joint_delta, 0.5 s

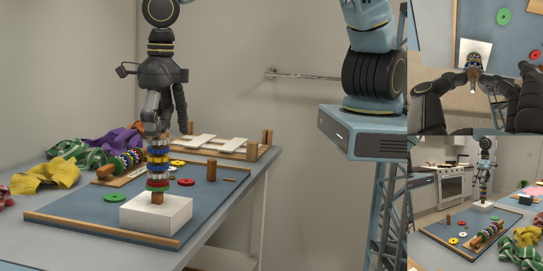R joints -49 28 -33 112 21 47 107, 610 231 1007, 0 0 -100, -21 -98 0, 21, tips 0 -27 158, 30 100 174, 0 18 160, -30 100 174. Torso joints 508. Camera 495 1294 1243, 1 -98 -22, -100 -2 4

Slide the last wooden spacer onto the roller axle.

R502501500498500501498502t500499500i500500500m500501500r500500500
